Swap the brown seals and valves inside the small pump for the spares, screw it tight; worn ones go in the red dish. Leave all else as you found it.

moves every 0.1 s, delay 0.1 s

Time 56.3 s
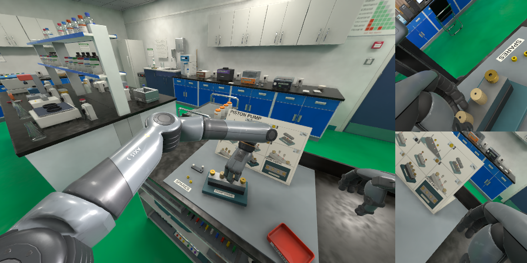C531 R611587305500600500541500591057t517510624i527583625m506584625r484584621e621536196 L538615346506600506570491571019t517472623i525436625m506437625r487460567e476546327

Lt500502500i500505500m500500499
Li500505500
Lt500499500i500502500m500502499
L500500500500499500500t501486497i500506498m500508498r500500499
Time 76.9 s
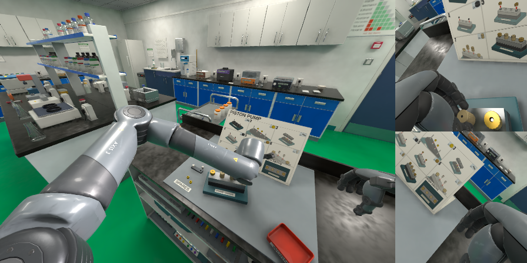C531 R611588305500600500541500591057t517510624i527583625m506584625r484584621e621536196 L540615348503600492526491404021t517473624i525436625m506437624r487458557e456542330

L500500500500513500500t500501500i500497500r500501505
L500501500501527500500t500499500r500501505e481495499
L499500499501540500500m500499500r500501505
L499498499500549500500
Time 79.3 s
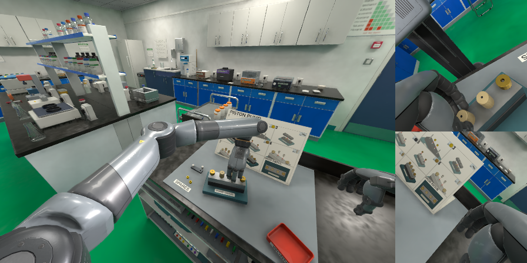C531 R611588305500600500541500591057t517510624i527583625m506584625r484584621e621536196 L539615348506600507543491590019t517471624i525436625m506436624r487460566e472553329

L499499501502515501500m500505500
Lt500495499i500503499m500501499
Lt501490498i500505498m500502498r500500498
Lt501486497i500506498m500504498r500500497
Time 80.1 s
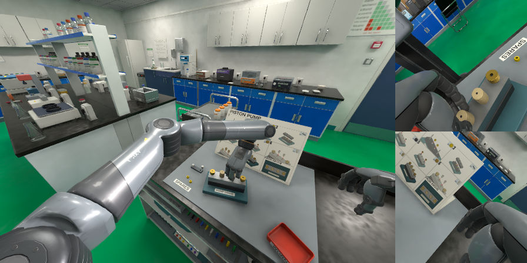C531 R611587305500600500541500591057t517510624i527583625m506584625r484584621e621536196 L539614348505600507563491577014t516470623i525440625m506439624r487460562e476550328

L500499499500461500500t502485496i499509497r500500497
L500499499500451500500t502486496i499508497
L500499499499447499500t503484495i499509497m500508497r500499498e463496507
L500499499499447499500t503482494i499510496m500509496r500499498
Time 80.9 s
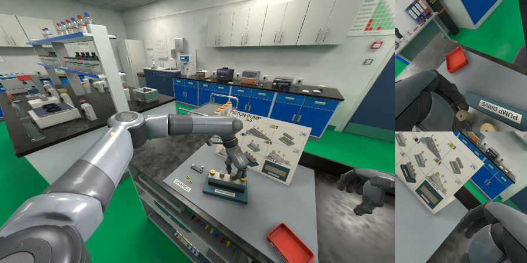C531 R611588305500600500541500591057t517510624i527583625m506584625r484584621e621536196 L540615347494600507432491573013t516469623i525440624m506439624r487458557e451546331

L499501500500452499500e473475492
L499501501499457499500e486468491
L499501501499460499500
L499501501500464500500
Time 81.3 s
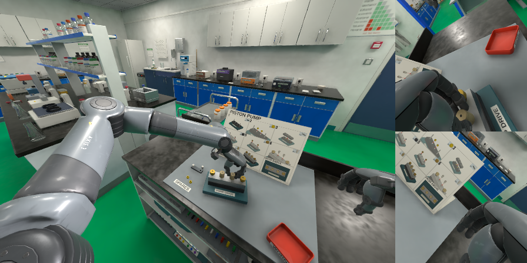C531 R611588305500600500541500591057t517510624i527583625m506584625r484584621e621536196 L540616347491600501401491512013t517469623i525439624m506439624r487458557e440535328

L499501500499466500500e497486495
L499502500499467500500e490507500
L498502500499461500500e489523504
L498502500500453500500
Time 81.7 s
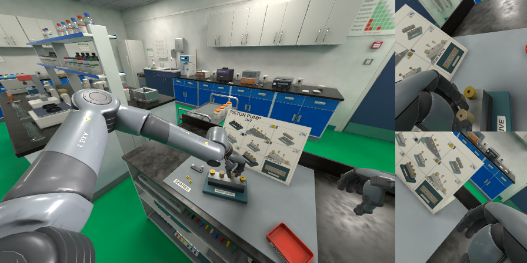C531 R611588305500600500541500591057t517510624i527583625m506584625r484584621e621536196 L540615347492600496409491460013t517469623i525439624m506439624r487458557e437530326

L499502501500448500500
L499501501500447500500
L499500501499447501500
L499500501499447501500t502485495i499510497m500508497r500499499e537502505
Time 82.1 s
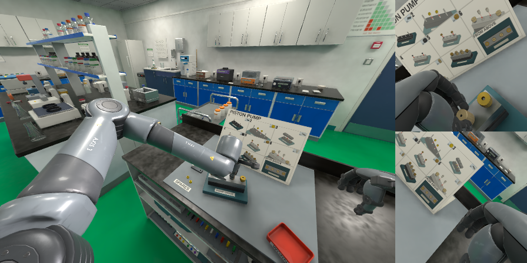C531 R611587305500600500541500591057t517510624i527583625m506584625r484584621e621536196 L540615348498600492463492408013t517469623i525439624m506439624r487458557e441537329

L499499501500454500500t500494498i500504499m500503499r500499500
L500499501500465500500t500499500i500499500m500499500r500501500
L500499500500480500500t500500499i500498500m500498500r500501501
Lt501500500i500497500m500498500
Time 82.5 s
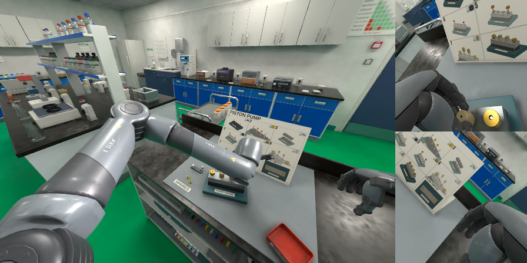C531 R611588305500600500541500591057t517510624i527583625m506584625r484584621e621536196 L540615348503600492523491403016t516471623i525438624m506439624r487458557e454539330

L500499500500499501500t501501500i500497500m500498500
Lt500503500i500496500m500496500
L500500500
L500500500500501500500m500498500
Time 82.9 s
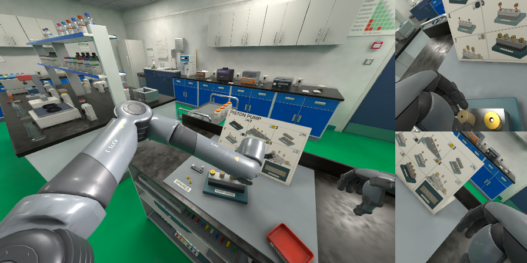C531 R611588305500600500541500591057t517510624i527583625m506584625r484584621e621536196 L540615348502600492526492404023t517474623i525434624m506435624r487458557e456539330

L500501500500512500500i500499500m500498500r500501504e492495499
L500501499500526499500i500499500r500501505
L499500499500539499500i500499500r500501506
L499499499500548500500r500501505e465498497
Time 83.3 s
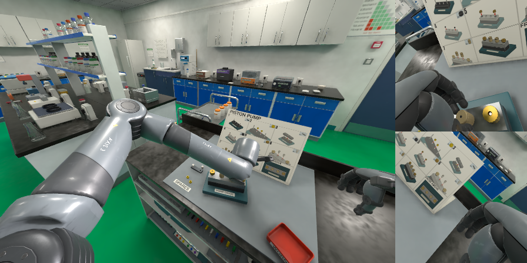C531 R611588305500600500541500591057t517510624i527583625m506584625r484584621e621536196 L540615348500600491500491400026t517475623i525433624m506433624r487459562e452537330

L499498499501553500500r500500504
L499499499501553499500e470494493
L499499499500551499500
L500498499500546499500
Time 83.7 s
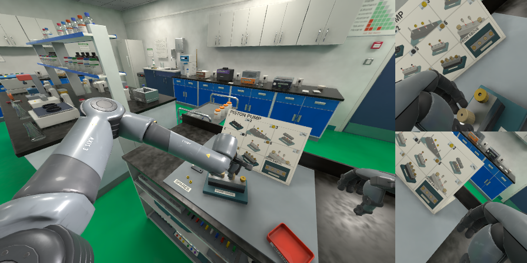C531 R611588305500600500541500591057t517510624i527583625m506584625r484584621e621536196 L540615347494600494429491430026t517475623i525432624m506432624r487460566e439536328

L500498500501542499500e498487496
L500499500501539500500
L500499500501537500500
L500500499500538500500e503524507
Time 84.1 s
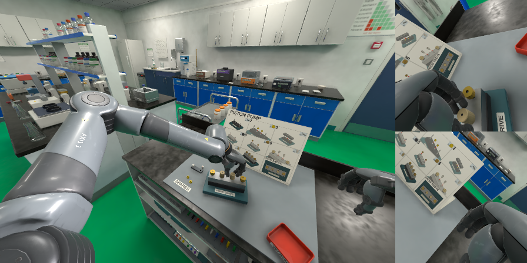C531 R611587305500600500541500591057t517510624i527583625m506584625r484584621e621536196 L539614347491600499402491484026t517475623i525432624m506432624r487459566e436532326

L499501499500542501500e501542509
L498501499500545501500
L499500499500548500500
L501498498500552500500
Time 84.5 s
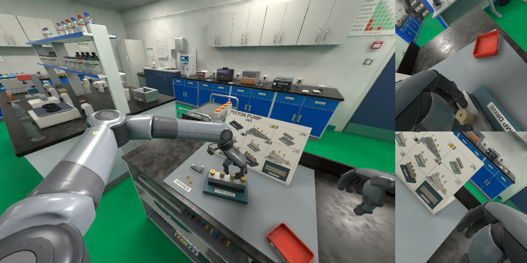C531 R611587305500600500541500591057t517510624i527583625m506584625r484584621e622536196 L539614347493600504412491547026t517475623i525432624m506432624r487459566e439545329

L501499498500554501500
L500499500501554501500e546508502
L499501501501554501500
L499502501501554501500t500498500i500503500m500502500e546499495
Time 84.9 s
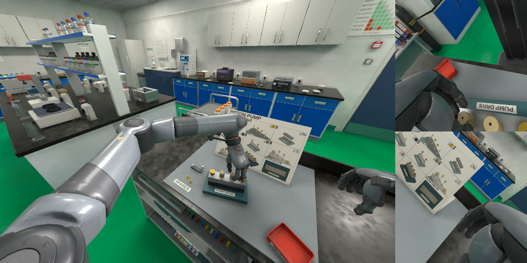C531 R611587305500600500541500591057t517510624i527583625m506584625r484584621e621536196 L540613347499600508473492596026t517475623i525432624m506432624r487459566e455551331

L499503501502553501500t500496500i500504500m500504500
L498502502502552501500i500504500e534498493
L498501502502543501500t500500501i500504500m500504500
L499500502502532501500t500502500i500504500m500504500e516493496
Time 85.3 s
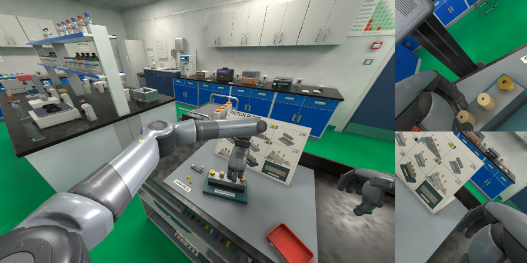C531 R611588305500600500541500591057t517510624i527583625m506584625r484584621e621536196 L539615348505600507547492588020t517472623i525436624m506436624r487459566e472552329

L499500501501517501500t500502500i500504500m500504500
L499499501501505501500i500499500m500504500
Lt500496499i500502499m500501499
Lt501488497i500505498m500503498r500500498
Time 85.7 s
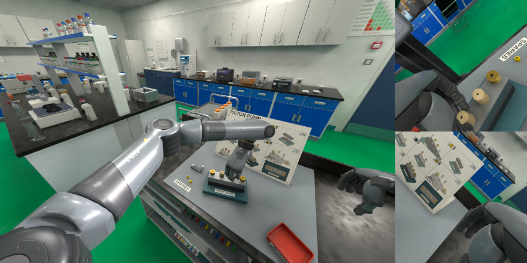C531 R611588305500600500541500591057t517510624i527583625m506584625r484584621e621536196 L539614348506600506565491575019t517474623i525438625m506440625r487459566e476551328

Lt502482496i499508498m500506497r500500497
L500500500500492500500t501487497i499506498
L500499499500478500500i499506498r500500497
L500500499500465500500m500507497r500500497e485499504
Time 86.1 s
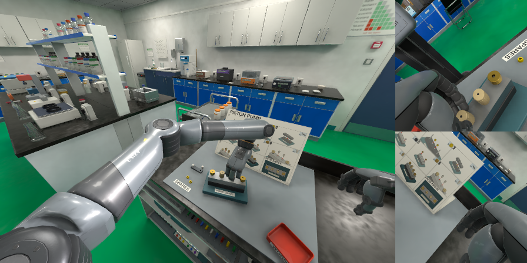C531 R611588305500600500541500591057t517510624i527583625m506584625r484584621e621536196 L539615348505600507558491581014t517470623i525440624m506439624r487459563e475551328

L500500499500455500500
L501500499500448499500t502487496i499507498r500500497
L501500499499447499500t502485496i499508498m500508497e461496506
L500500499499447499500t502483495i499509497m500509496r500499497
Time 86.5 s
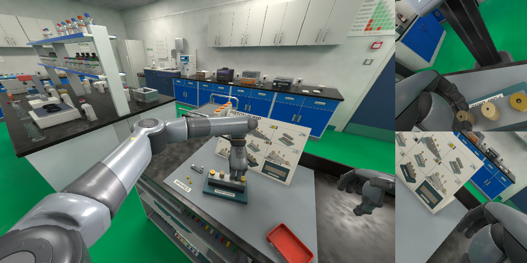C531 R611588305500600500541500591057t517510624i527583625m506584625r484584621e621536196 L539615348499600510492490599014t516470623i525440624m506439624r487459560e465551330

L500500500499446500500t502482494e456488500
L500501500499446500500m500510496r500499498
L500501501500447499500r500499499e462480494
L499501501500451499500
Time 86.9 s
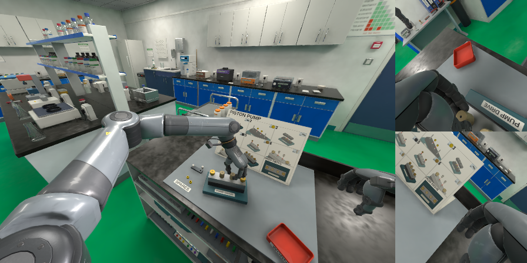C531 R611588305500600500541500591057t517510624i527583625m506584625r484584621e621536196 L540615347493600506422491562013t516469623i525440624m506439624r487458557e447546331

L499501502500456499500e482472492
L500502502500460500500
L499502502500463500500
L499502502499466500500
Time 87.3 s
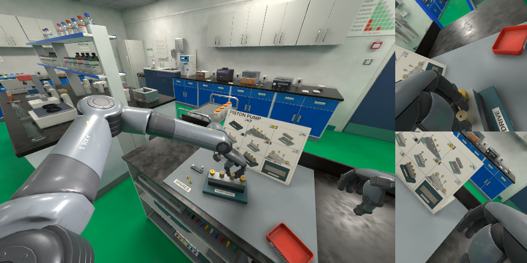C531 R611588305500600500541500591057t517510624i527583625m506584625r484584621e621536196 L540615347491600500400491501013t516469623i525440624m506439624r486458557e439534328

L499502501499466500500e493503499
L498503501500461501500e488522503
L498503501500454501500
L498503502500449501500t503483495
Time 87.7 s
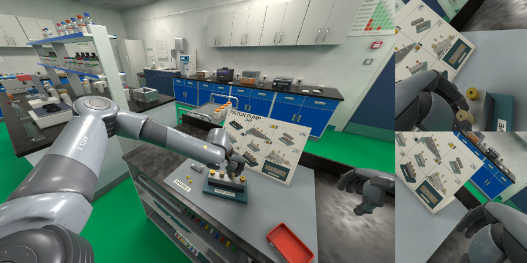C531 R611588305500600500541500591057t517510624i527583625m506584625r484584621e621536196 L540615347493600495415491448013t516469623i525440624m506439624r486458557e436535327

L498502502500447501500
L498501502500446501500
L498501502499446501500t503484495e537502505
L498500501499453501500t501492498i500504499m500505498
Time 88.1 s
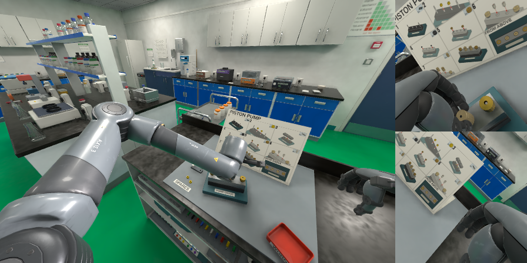C531 R611588305500600500541500591057t517510624i527583625m506584625r484584621e621536196 L540614347499600491478491403013t517469623i525440624m506439624r486458557e443539329

L499500500500462501500t499500500i500499500m500499500
L499500500500476501500t499500500i500499500m500498500
L499500500500490501500t500501500i500498500m500498500
Lt500501500i500498500m500498500
